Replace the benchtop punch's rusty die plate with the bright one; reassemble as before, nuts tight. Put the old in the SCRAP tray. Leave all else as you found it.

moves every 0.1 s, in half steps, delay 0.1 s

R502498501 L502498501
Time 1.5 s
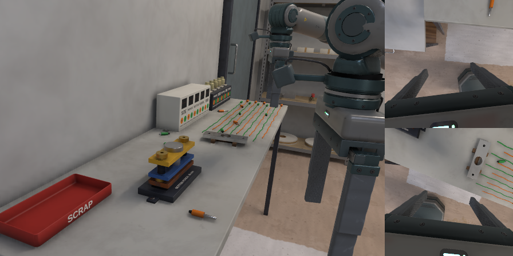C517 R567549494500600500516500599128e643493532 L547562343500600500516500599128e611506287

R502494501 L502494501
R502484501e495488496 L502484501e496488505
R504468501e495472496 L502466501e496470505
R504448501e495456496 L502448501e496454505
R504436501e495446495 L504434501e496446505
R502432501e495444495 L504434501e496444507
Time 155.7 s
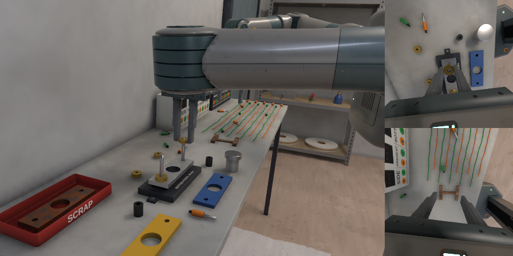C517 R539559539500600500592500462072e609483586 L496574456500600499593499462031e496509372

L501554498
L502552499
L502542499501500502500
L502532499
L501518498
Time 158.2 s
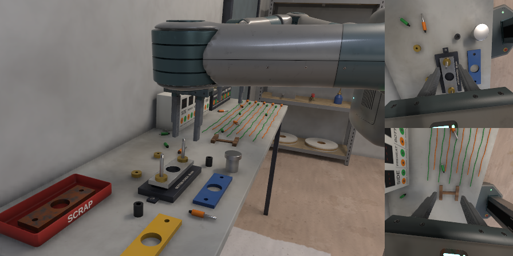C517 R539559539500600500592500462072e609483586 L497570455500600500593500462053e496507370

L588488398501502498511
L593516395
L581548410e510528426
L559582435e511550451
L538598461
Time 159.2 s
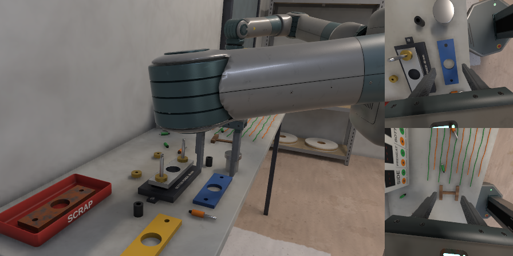C517 R539559539500600500592500462072e609482586 L518584431500600499592500462078e499516349

hold
hold
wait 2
L502514499502500501496
L502530499502500501494
L502550499
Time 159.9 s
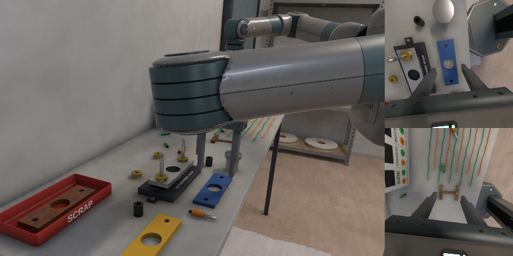C517 R539559539500600500592500462072e609482586 L518585431500600500592500462072e499517349

L501560498
L501558498
L501548498
L501530498
hold
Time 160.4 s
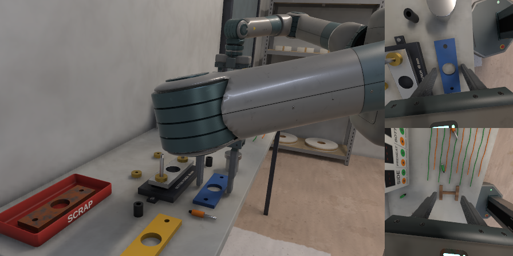C517 R539559539500600500592500462072e609482586 L518597431500600500592500462072e500524349

hold
hold
L502498499500500500460
L503498497500500500460
L503498497500500500460
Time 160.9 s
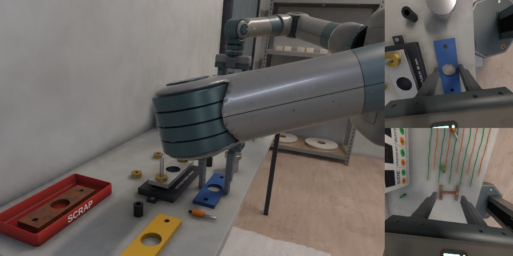C517 R539559539500600500592500462072e609482586 L518598431500600500592500462055e500525348

L502498499500500500490
L502498499500500500490
L502498499500500500490
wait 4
L501478498
L501454498
L501420498
L501396498
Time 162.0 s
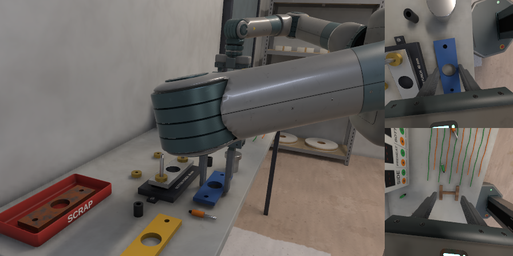C517 R539559539500600500592500462072e609483586 L518594431500600500592500461056e500524349

L498378499
L491372502
L473376507e490416506
L453390514
L421422522
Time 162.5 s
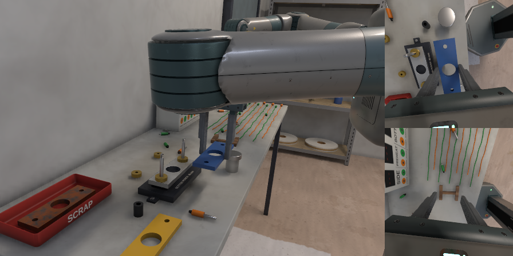C517 R539559539500600500592500462072e609483586 L516571432500600500592500461056e498510349

L398454530
L385484533
L387500533
L413516524
L444526516
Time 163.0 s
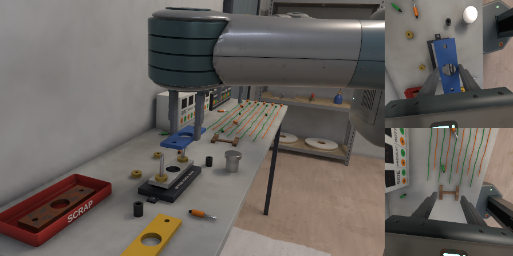C517 R539559539500600500592500462072e609483586 L495564439501600500592499461056e497504354

L474524505
hold
hold
hold
hold
L502502499
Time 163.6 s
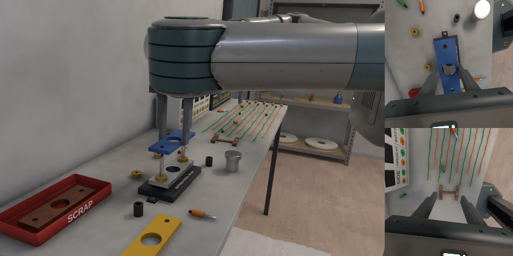C517 R539559539500600500592500462072e609483586 L489568440500600500592500462056e497506356

L502510501
L504516501
L502520499
L502526499
L502532499
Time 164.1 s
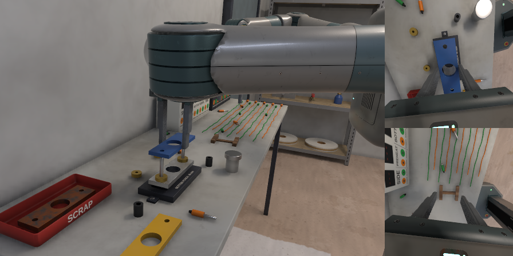C517 R539559539500600500592500462072e609483586 L490571441500600500592500462056e497508356

L502536499e501520502
L503538497e502520501
L503538497e502518501
L501536496
L501532498
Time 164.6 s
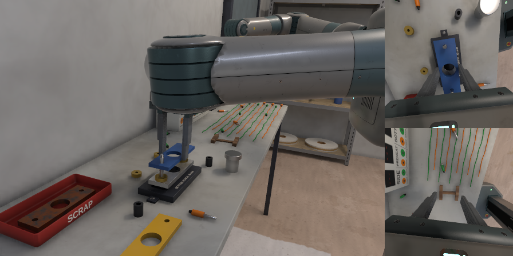C517 R539559539500600500592500462072e609483586 L490580441500600500592500461056e497512356

L501526498
L502514499
L502504499
hold
hold
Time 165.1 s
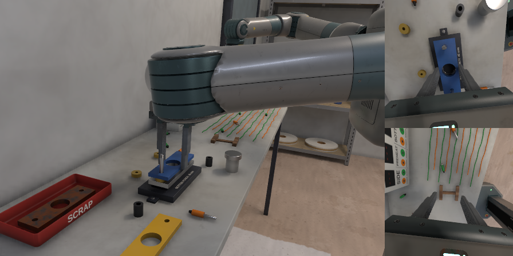C517 R539559539500600500592500462072e609483586 L490586441500600500592500462056e498515356

hold
L501500496500500500516
hold
hold
hold
L502496499
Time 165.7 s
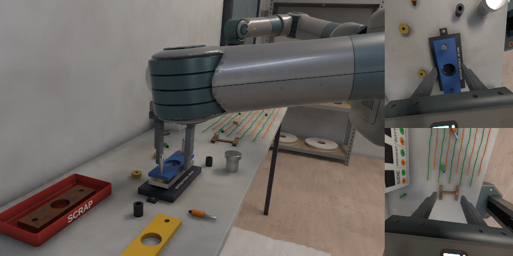C517 R539559539500600500592500462072e609483586 L490586441500600500592500461072e498515356

L502476499
L502450499
L501418498
L500398494500500500495
L490400468
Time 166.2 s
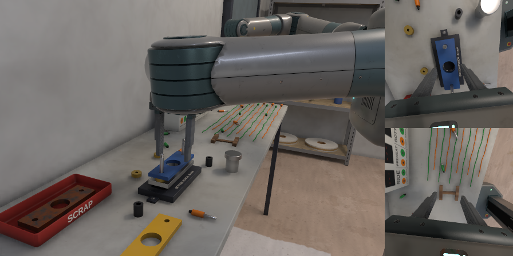C517 R539559539500600500592500462072e609483586 L490577441500600500592500462071e497512356

L478418438500500500493
L464450403e513470416
L454476380500500500492e520482398
Re496498499 L451490368
L450500366500500500494
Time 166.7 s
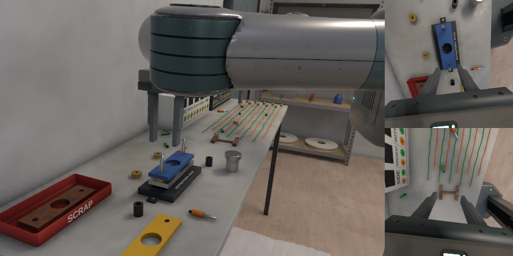C517 R539559539500600500592500462072e609483586 L483565425500600500592500462052e498504344

L452514373
L457538385
L468570412
L478592442
L491594471
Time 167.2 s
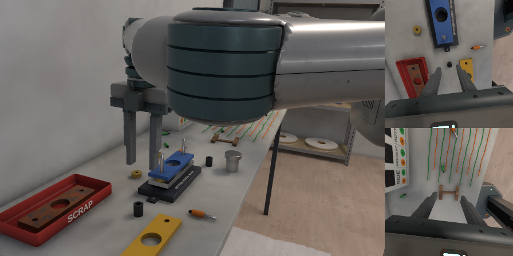C517 R539559539500600500592500462072e609482586 L474572402500600500592500461046e505506324

L497576489
L499546496
hold
L502504499500500500500
L502500499
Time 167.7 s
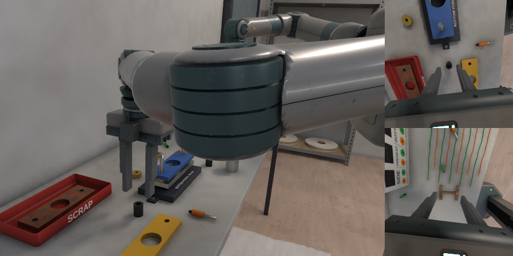C517 R539559539500600500592500462072e609482586 L473584400500600500592500462046e507513322

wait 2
L502518499500500500493
L502536499
L502552499
L500550500
L500536500
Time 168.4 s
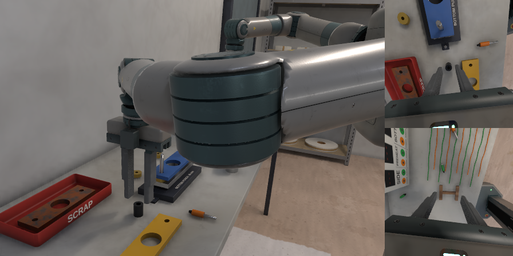C517 R539559539500600500592500462072e609482586 L473589400500600500592500462039e507516322

hold
hold
hold
L502498499500500500461
hold
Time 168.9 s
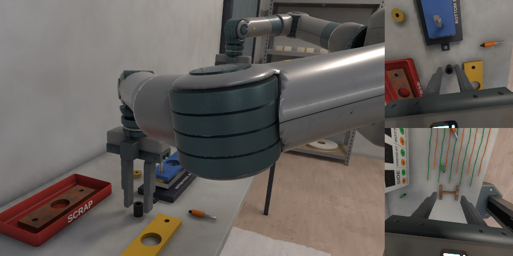C517 R539559539500600500592500462072e609482586 L473594400500600500592500462039e507519322

hold
hold
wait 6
L502476501
L502454501
L500424500e494458500
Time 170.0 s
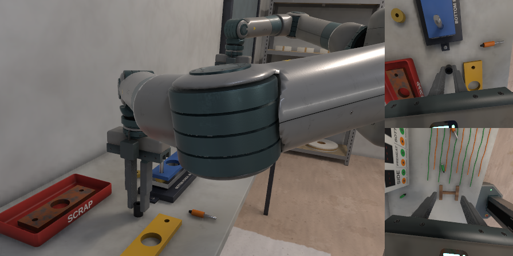C517 R539559539500600500592500462072e609482586 L473593400501600500592499462021e507518322

L502404499
L502390499
L505384505
L511384520
L519392538
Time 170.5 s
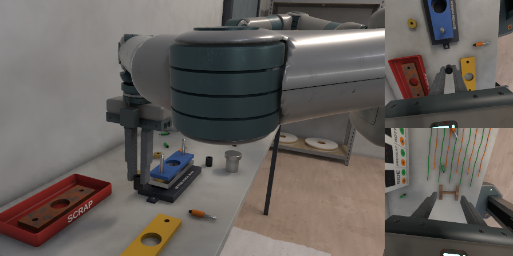C517 R539559539500600500592500462072e609482586 L473575400500600500592500462021e506509322

L530420566
L539452592e469474576
L546482606e468488587
L544502603e472496586
L535518578
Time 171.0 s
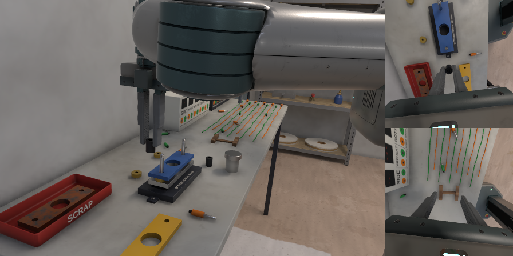C517 R539559539500600500592500462072e609482586 L479560414500600500592499462021e501501333

L522528549
L513524522
hold
hold
L502500499
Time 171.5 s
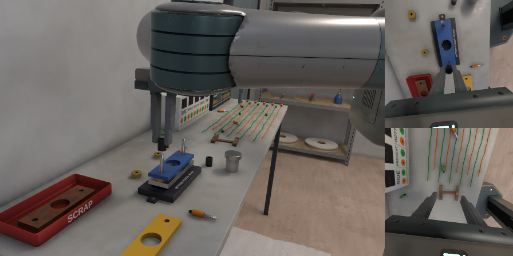C517 R539559539500600500592500462072e609482586 L483564425500600500592499462021e499503342

hold
hold
L501506496
L501514496
L501520496
L501522498
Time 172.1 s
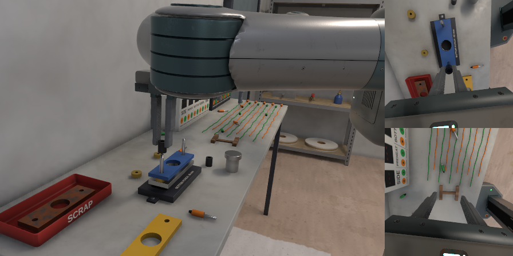C517 R539559539500600500592500462072e609482586 L483566425501600500592499462021e499504342

L501530498
L502542499
L502550499
L502550499
L501542496
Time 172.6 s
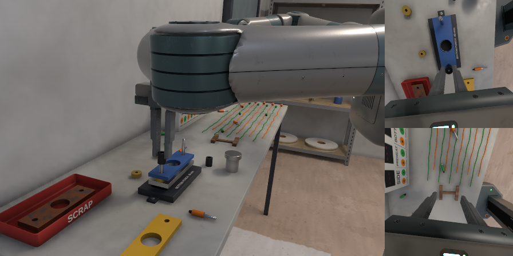C517 R539559539500600500592500462072e609482586 L483574425501600500592499462021e499508342

L503532497
L501518498
L502508499
hold
hold
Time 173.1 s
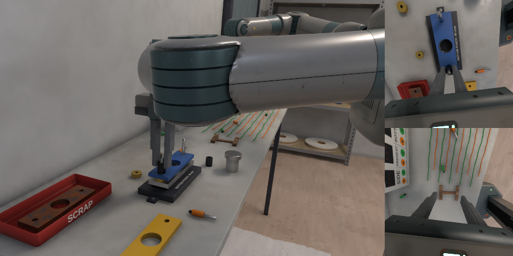C517 R539559539500600500592500462072e609482586 L483579425500600500592500462021e499512342

hold
L501500498500500500517
hold
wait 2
L503494497
L503476497
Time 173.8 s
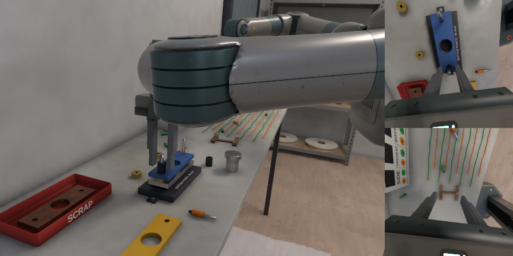C517 R539559539500600500592500462072e609482586 L483579425500600500592500462038e499512342

L502454499
L509430506
L517416521e492452523
L536430549e488456544
L557456578500500500503
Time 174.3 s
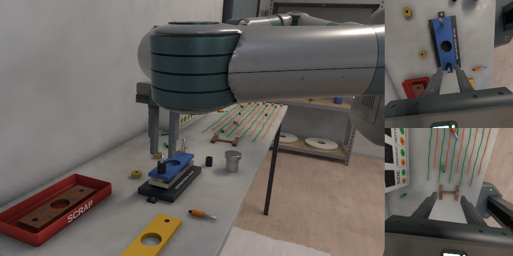C517 R539559539500600500592500462072e609482586 L484570426500600500592500462038e499507343

L573482597
L577492604
L581496607
L581498607
L581498607
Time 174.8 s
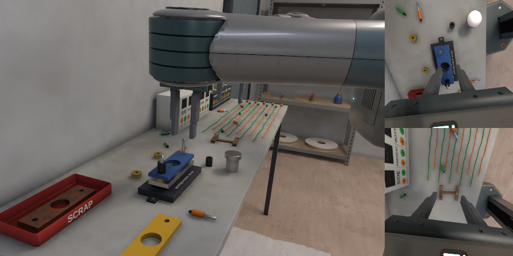C517 R539559540500600500592500462072e609483586 L497564445500600499592500462041e496503361

L579502605502500501503
L574520599
L566544586
L548574561e513542568
L531590538
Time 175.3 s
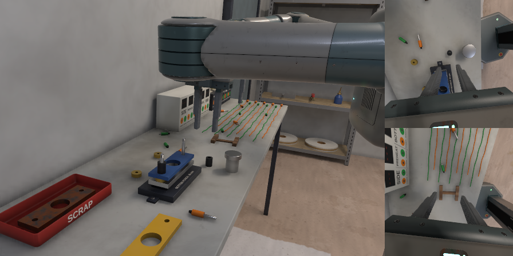C517 R539559539500600500592500462072e609483586 L513567467500600499592500462044e498505384

L516588517
L507570504
L504542501
hold
L502506499
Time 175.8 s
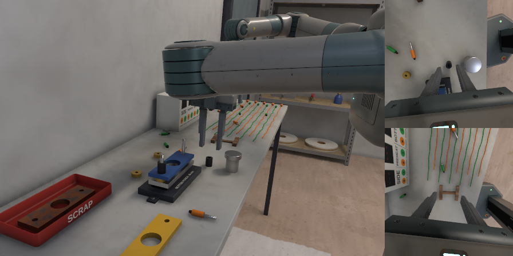C517 R539559539500600500592500462072e609482586 L517583472500600500592500462044e499515389

hold
hold
hold
hold
L501516498500500500495
L501536498500500500494
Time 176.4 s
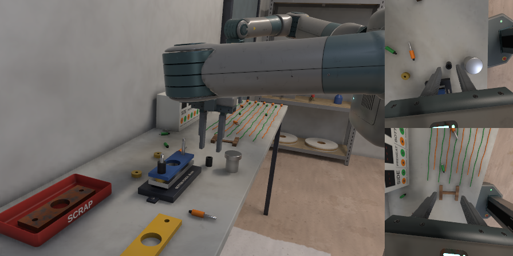C517 R539559539500600500592500462072e609482586 L517584472500600500592500462044e499515389

L501550498
L501548498
L501534496
hold
L502504499
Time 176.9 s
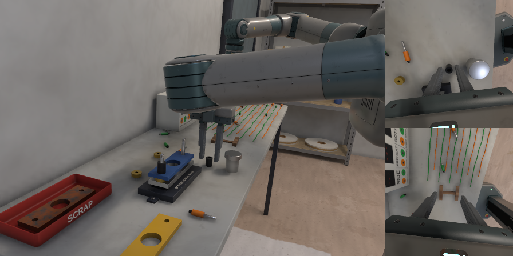C517 R539559539500600500592500462072e609482586 L517593472500600500592500462038e500521389

hold
L502498499500500500462
hold
hold
hold
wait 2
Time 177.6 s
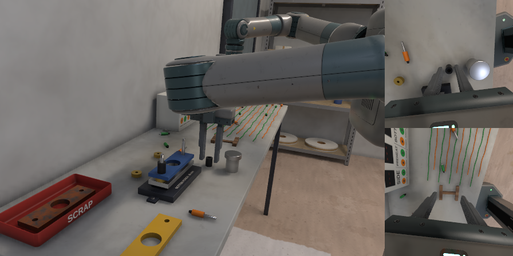C517 R539559539500600500592500462072e609482586 L517594472500600500592500462022e500521389

hold
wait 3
L501480498
L501458498
L501426498
L501406498
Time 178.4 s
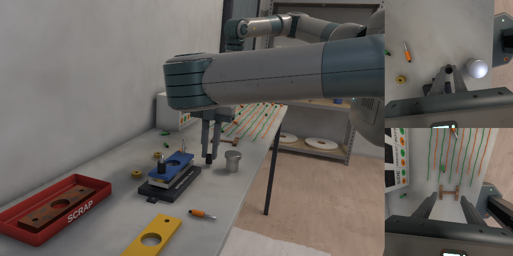C517 R539559539500600500592500462072e609482586 L517590472500600500592500462021e500520389

L501392496
L497386495
L487386486e494430492
L472392474e492428477
L446418454
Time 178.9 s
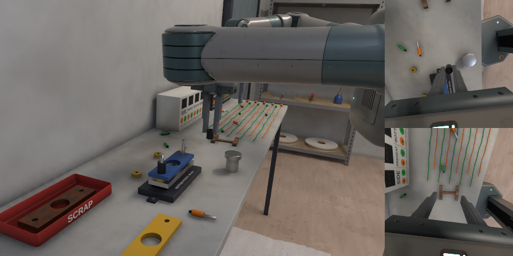C517 R539559539500600500592500462072e609482586 L516568471500600500592500462021e499507388

L424448438
L413480431
L415500433
L435518449
L458526466
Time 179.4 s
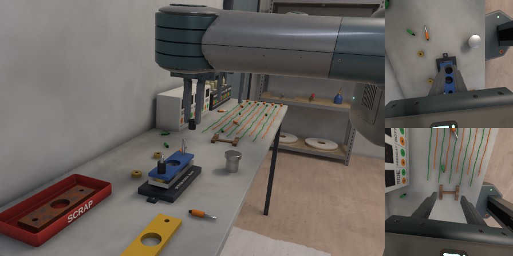C517 R539559539500600500592500462072e609482586 L500560459501600500592499462021e496501376

L480522482
L494512492
hold
hold
hold
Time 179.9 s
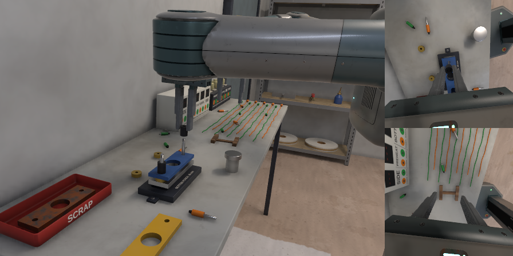C517 R539559539500600500592500462072e609482586 L496564456500600500592500462021e496503372

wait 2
L503506497
L503512497
L503520497
L502522499
L502532499
L501540498
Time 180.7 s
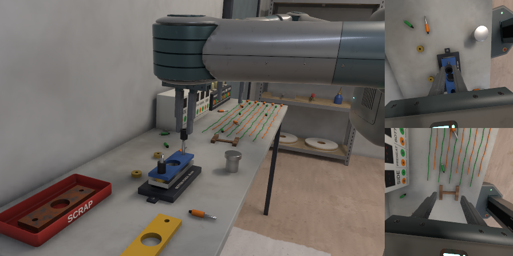C517 R539559539500600500592500462072e609482586 L496567456500600500592500462021e496505372

L501548498
L501550498
L502542499
L503532497
L503518497
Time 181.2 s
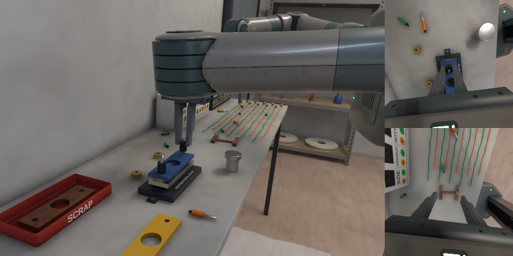C517 R539559539500600500592500462072e609482586 L496576456500600500592500462021e497511372

hold
L501500498
hold
hold
L501500498500500500517
hold
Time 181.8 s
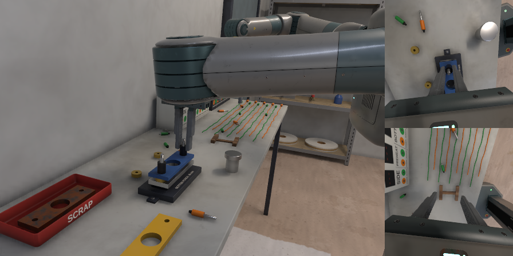C517 R539559539500600500592500462072e609482586 L496579456500600500592500462021e497512371

hold
hold
L502486499
L502464499
L500440492
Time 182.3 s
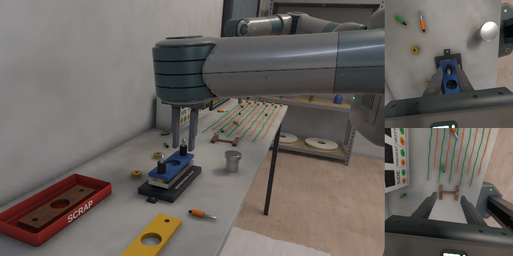C517 R539559539500600500592500462072e609482586 L496578456500600500592500462038e497512372

L499418479e496446484
L495424449500500500507e497454458
L488444414e499464419
L484472384500500500513
L481488366
